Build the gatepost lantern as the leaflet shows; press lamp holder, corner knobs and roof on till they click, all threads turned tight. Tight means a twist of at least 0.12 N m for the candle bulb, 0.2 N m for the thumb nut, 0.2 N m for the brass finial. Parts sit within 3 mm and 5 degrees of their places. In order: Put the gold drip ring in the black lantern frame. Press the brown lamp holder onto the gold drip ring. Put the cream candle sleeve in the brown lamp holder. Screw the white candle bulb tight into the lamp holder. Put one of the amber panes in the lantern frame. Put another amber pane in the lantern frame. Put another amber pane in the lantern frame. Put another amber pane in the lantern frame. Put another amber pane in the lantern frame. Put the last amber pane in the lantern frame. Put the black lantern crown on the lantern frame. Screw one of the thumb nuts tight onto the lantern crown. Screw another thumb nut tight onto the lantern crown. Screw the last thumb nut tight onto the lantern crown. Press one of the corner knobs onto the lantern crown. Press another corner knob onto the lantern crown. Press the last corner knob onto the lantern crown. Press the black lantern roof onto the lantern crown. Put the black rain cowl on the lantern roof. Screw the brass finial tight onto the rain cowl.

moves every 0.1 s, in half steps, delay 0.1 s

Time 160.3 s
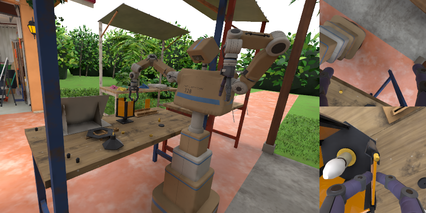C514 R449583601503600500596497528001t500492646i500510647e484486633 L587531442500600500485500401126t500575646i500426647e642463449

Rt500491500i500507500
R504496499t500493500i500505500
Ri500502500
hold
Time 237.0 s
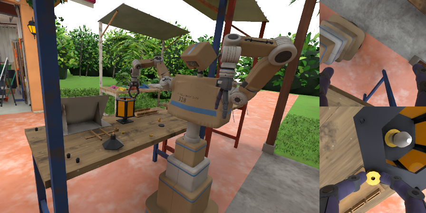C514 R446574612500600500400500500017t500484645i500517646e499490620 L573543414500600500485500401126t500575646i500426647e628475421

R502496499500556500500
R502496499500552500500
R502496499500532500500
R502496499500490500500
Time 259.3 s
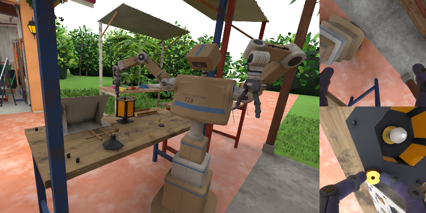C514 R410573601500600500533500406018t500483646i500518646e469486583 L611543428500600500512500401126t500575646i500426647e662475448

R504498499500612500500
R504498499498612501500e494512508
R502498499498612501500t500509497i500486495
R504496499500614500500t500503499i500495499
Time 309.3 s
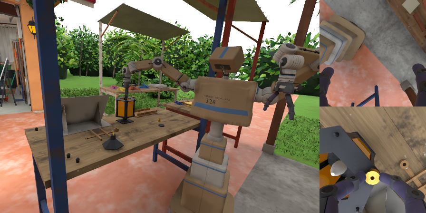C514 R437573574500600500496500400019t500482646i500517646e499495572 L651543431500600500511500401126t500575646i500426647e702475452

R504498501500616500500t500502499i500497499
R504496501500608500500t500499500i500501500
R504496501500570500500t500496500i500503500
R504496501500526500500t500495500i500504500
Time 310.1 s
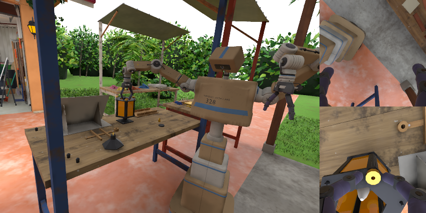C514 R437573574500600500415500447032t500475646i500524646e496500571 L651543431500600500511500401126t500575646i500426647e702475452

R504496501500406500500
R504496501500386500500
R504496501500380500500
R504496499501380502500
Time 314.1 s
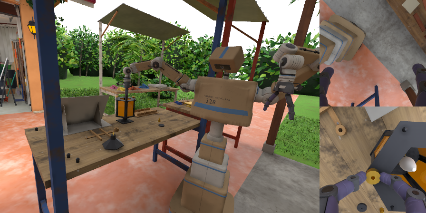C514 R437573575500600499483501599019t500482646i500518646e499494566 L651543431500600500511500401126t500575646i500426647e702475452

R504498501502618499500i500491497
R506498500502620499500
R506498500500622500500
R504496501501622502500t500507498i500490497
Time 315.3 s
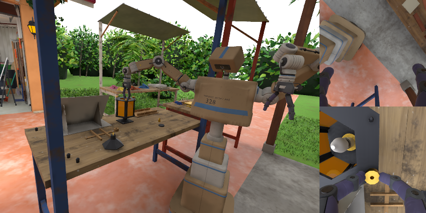C514 R437573574499600500560500420019t500481646i500517646e500492571 L651543431500600500511500401126t500575646i500426647e702475452

R504496501500616500500t500506498i500494498
R504498501500616500500t500508497i500492497
R504498501498620501500t500506498i500493498
R504496501498620501500t500502499i500498499
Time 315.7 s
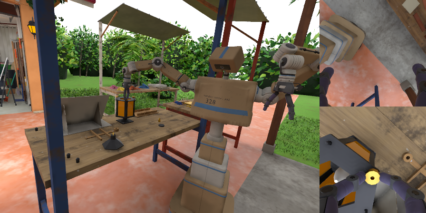C514 R437573574500600500476500403019t500481645i500517646e498496572 L651543431500600500511500401126t500575646i500426647e702476452

R504494501500610500500t500498500i500501500
R504496501500572500500t500496500i500503500
R504496501500526500500t500494500i500504500
Rt500495500i500506500
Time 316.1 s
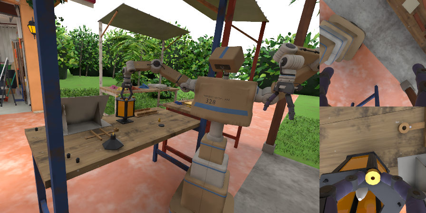C514 R437573574500600500416500446024t500479645i500520646e496500571 L651543431500600500511500401126t500575646i500426647e702476452

Ri500504500
R502496501500492500500
R502496501500454500500
R504496501500412500500
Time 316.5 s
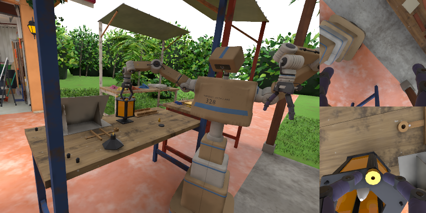C514 R437573574500600500416500445033t500474646i500524646e496500571 L651543431500600500511500401126t500575646i500426647e702475452

R504496501500390500500
R504496501500386500500
R504496499500390500500
R504496501500388500500
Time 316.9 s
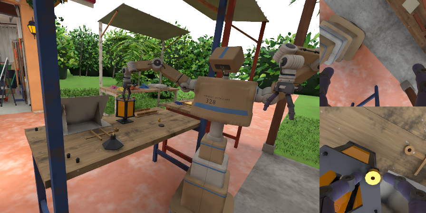C514 R437573574500600500474500403034t500474646i500525646e498496571 L651543431500600500511500401126t500575646i500426647e702475452

R504496501500390500500
R504496501499390502500
R504496501499386502500
R502496501500386500500
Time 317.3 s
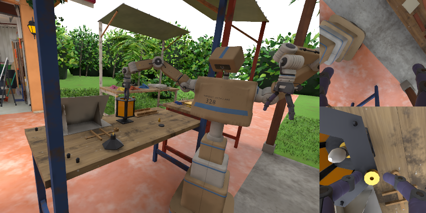C514 R437573574500600500554500416034t500474646i500525646e500493571 L651543431500600500511500401126t500575646i500426647e702475452

R502496501500390500500
R502496501500390500500
R504496501501388502500
R504496501501390502500
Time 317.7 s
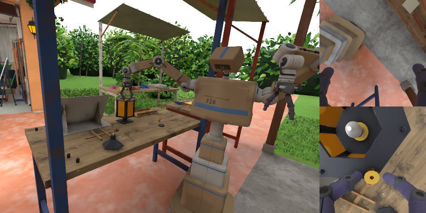C514 R437573575501600500599500486034t500474646i500525646e501491569 L651543431500600500511500401126t500575646i500426647e702475452

R502496501500390500500
R502496501500390500500
R502498501498388501500
R502498501498386501500
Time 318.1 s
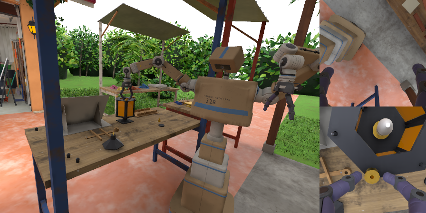C514 R437573575500600501578500563034t500474646i500525646e501491567 L651543431500600500511500401126t500575646i500426647e702475452

R502496501500386500500
R504496501500388500500
R504496501500388500500
R504498501500390500500t500505500i500495500
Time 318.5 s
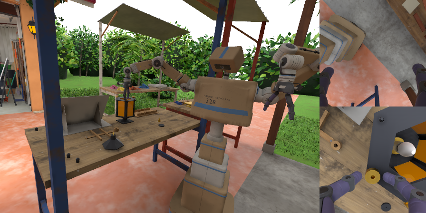C514 R437573575500600500504500600034t500474646i500525646e500492566 L651543431500600500511500401126t500575646i500426647e702475452

R502496499499388498500t500509500
R502496499499398498500t500504500i500495500
R502496501498434501500t500504500i500495500
R504498501498478501500t500499500i500499500e491514506
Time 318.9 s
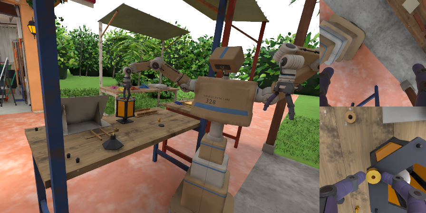C514 R437573575500600501430499571023t500481646i500520647e498496565 L651543431500600500511500401126t500575646i500426647e702475452

Rt500511496i500484494
Rt500521491i500469485
Rt500527486i500460476
R504496501500508500500t500524488i500465480
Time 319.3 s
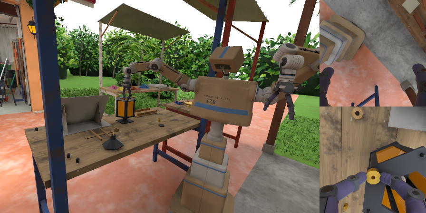C514 R437573575500600500423500564018t500483645i500518646e497497566 L651543431500600500511500401126t500575646i500426647e702475452

R504496501500546500500t500520491i500470485
R504496501500586500500t500516494i500476489
R504496501500604500500t500513495i500479491
R504496501501608502500t500512496i500482493
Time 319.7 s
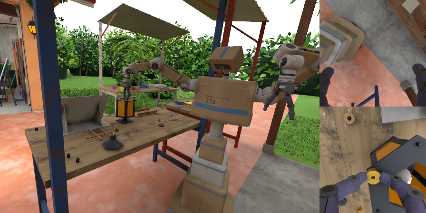C514 R437573575500600500448500585017t500483645i500517646e498496566 L651543431500600500511500401126t500575646i500426647e702475452

R504496501501610502500t500510496i500484494
R504498501500610500500t500509497i500486495
R504498501500610500500t500508497i500488496
R504498501500610500500i500489496
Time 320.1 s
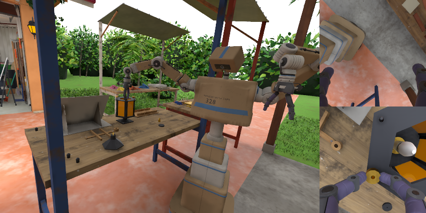C514 R437573575500600500525500597018t500483645i500517646e500492566 L651543431500600500511500401126t500575646i500426647e702475452

R504498501500610500500t500507498i500490497
R505498503500608500500i500491497
R504498501502610499500
R504498501502608499500i500492498
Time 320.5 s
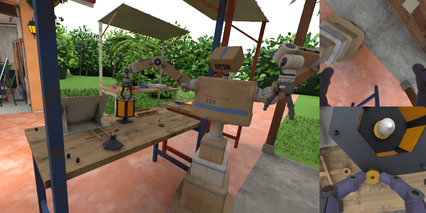C514 R437573575500600499588501547019t500482646i500517646e501491568 L651543431500600500511500401126t500575646i500426647e702475452

R504498501500610500500t500507498i500493498
R504498501500608500500t500506498i500494498
R504498501500608500500i500495498
R504498501500608500500t500505499i500496499
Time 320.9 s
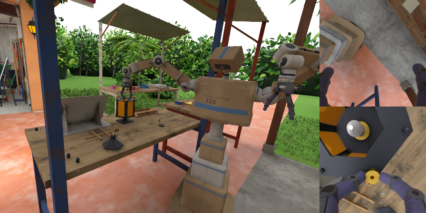C514 R437573574500600500595500468019t500481646i500517646e501491570 L651543431500600500511500401126t500575646i500426647e702475452

R504498501500610500500
R504498501500608500500t500505498i500496499
R504498501499608498500t500504498i500497499
R504498501499606498500t500503499i500498500
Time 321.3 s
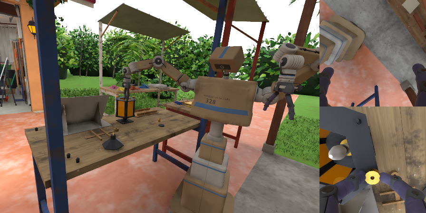C514 R437573575499600500542500409020t500481646i500518646e500493572 L651543431500600500511500401126t500575646i500426647e702475452

R504498501500610500500t500501500i500499500
R504496501500600500500t500499501i500501500
R504496501500562500500t500497500i500503499
R502496501500522500500t500495500i500505500
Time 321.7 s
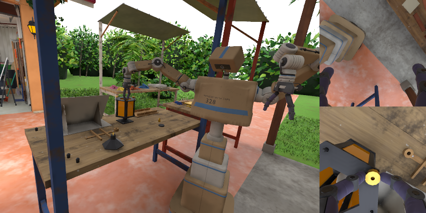C514 R437573574500600500465500406022t500480646i500519647e498496572 L651543431500600500511500401126t500575646i500426647e702475452

R502496501t500494500i500506500
Rt500496500i500504500
R504496501500494500500t500506499i500495500
R504496501500470500500t500506499i500495500
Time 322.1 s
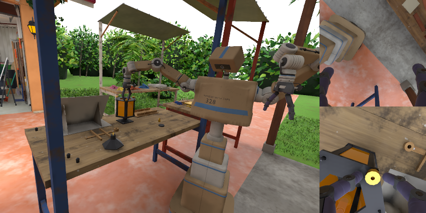C514 R437573574500600500456500410034t500474647i500524647e498497572 L651543431500600500511500401126t500575646i500426647e702475452

R504496501500450500500t500506500i500495500
R504496499500462500500t500504500i500495500
R504496499501486502500t500507497i500489496
Rt500518492i500474488
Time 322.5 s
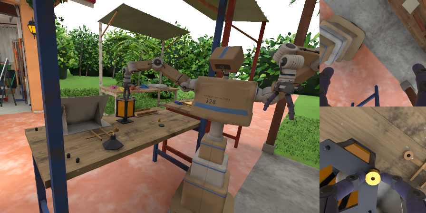C514 R437573574500600500479500402022t500481646i500519647e498496572 L651543431500600500511500401126t500575646i500426647e702475452

R502496501500500500500t500526487i500464479
Rt500524488i500466481
Rt500525488i500466481
R502494501500504500500t500524489i500466482
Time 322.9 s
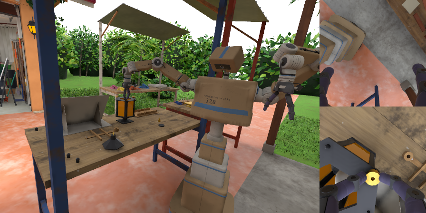C514 R437573574500600500481500402017t500483645i500517646e498496572 L651543431500600500511500401126t500575646i500426647e702475452

R502494501500520500500
R502494501501538502500
R502494501501550502500t500522489i500467482
R502494501500556500500i500468483
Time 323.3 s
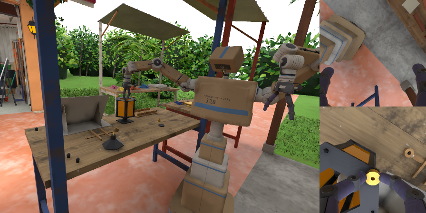C514 R437573575500600500467500406017t500483645i500517646e498496572 L651543431500600500511500401126t500575646i500426647e702475452

R502496501500556500500t500521490i500469484
R502496501501556502500
R502494501501556502500
R502494501500558500500
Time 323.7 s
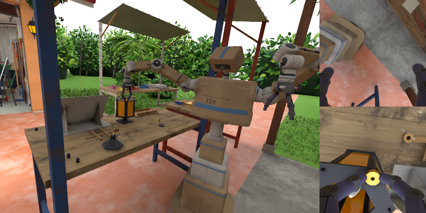C514 R437573574500600500428500430017t500483645i500517646e496499571 L651543431500600500511500401126t500575646i500426647e702475452

R502496501500556500500
R503496503500556500500
R503494503500556500500
R505496503500558500500
